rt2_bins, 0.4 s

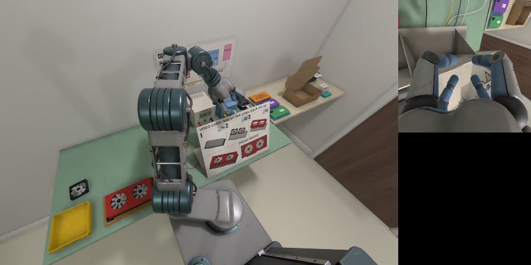R 380 -238 315, -19 -57 -80, -66 -53 53, 51, tips 0 -35 157, 35 0 157, 0 35 157, -35 0 157. Base. Head -28 51. Camera 8 128 737, 55 -29 -78, -46 -89 0

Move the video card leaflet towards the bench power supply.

0 130 152 169 127 74 128 174 128 128 128 128 128 128 128 128 128 128 128 128 128 128 128 128 128
